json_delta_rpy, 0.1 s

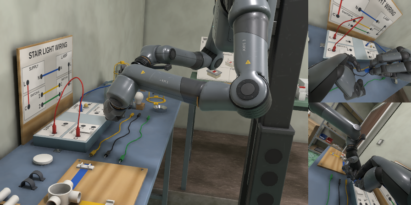R 410 84 1021, 17 42 -89, 40 80 45, 1, tips 17 37 124, 24 53 125, 6 57 125, -13 42 56. L 404 120 984, -38 -83 -41, -87 18 45, 11, tips 17 -28 107, 26 -66 109, 6 -44 74, -13 -40 67. Base. Camera 193 1232 1366, 10 -95 -30, -99 -12 6

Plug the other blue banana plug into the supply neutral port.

{"right": {"position": {"x": 17.4, "y": -0.6, "z": -1.2}, "rotation": {"roll": -1.6, "pitch": 0.9, "yaw": -0.4}, "grip": 0.00}, "left": {"position": {"x": -2.3, "y": 20.0, "z": 3.9}}}
